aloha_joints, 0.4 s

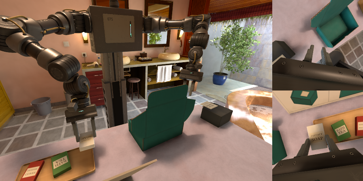R joints 76 46 -110 99 -47 -32 -39, 552 -335 98, 38 -3 -93, -9 -100 0, 52. L joints 90 37 -116 97 -38 -2 -81, 577 191 182, 22 -38 -90, -76 -64 8, 26. Torso joints 870. Base. Camera 983 -332 455, -82 43 -39, 47 88 -1
[1.566, 0.652, -2.017, 1.689, -0.670, -0.039, -1.421, 0.24, 1.333, 0.799, -1.921, 1.722, -0.824, -0.551, -0.687, 0.47, 0.870, 0.000, 0.000, 0.000]

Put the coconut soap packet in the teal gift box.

[1.567, 0.653, -2.017, 1.693, -0.670, -0.042, -1.419, 0.24, 1.342, 0.567, -1.886, 1.710, -0.984, -0.606, -0.456, 0.46, 0.870, 0.000, 0.000, 0.000]
